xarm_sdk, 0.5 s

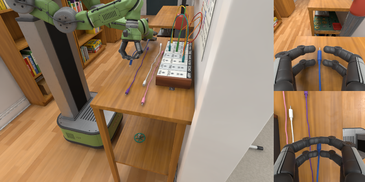R 441 -127 822, -1 -34 -94, -100 1 0, 0, tips 18 -4 131, 18 5 131, -18 7 130, -18 -10 131. L 439 310 785, 0 85 -53, 100 0 0, 16, tips 18 16 131, 18 -16 131, -18 -16 130, -18 16 130. Base. Camera 687 -801 1183, -25 75 -61, 96 28 -4
right.set_servo_cartesian([441.2, -126.9, 821.9, 179.8, -20.1, -90.3])
right.set_gripper_position(0)
right.move_thumb(18.1, -4.4, 130.7)
right.move_index(18.4, 4.7, 131.4)
right.move_middle(-18.4, 7.5, 130.0)
right.move_ring(-18.4, -10.5, 130.8)
left.set_servo_cartesian([439.2, 310.3, 784.6, -179.9, -58.1, 90.0])
left.set_gripper_position(109)
left.move_thumb(18.2, 16.0, 130.8)
left.move_index(18.4, -16.2, 131.0)
left.move_middle(-18.4, -16.2, 130.2)
left.move_ring(-18.4, 15.8, 130.3)
base.move(0.0, 0.0, 0.0)

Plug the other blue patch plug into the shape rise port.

right.set_servo_cartesian([441.4, -127.1, 821.7, 179.7, -20.1, -90.3])
right.set_gripper_position(3)
right.move_thumb(17.9, 14.7, 114.7)
right.move_index(18.4, -24.6, 105.3)
right.move_middle(-18.4, -18.4, 107.8)
right.move_ring(-18.4, 17.6, 108.4)
left.set_servo_cartesian([438.7, 310.1, 775.3, -180.0, -58.0, 89.9])
left.set_gripper_position(108)
left.move_index(18.4, -15.8, 130.9)
left.move_middle(-18.4, -16.3, 130.3)
left.move_ring(-18.4, 16.2, 130.1)
base.move(0.1, -0.1, 0.0)
